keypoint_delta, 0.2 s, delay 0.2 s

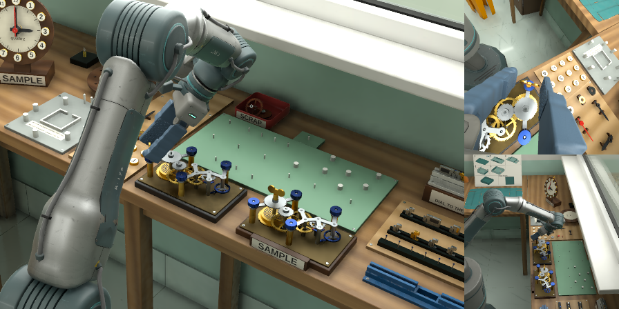R -124 858 1296, -62 78 -6, -16 -6 98, 44. Base. Camera 934, 3 56 83, 100 -5 0

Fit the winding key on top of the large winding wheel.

R470483497559533507559536507 B500500500
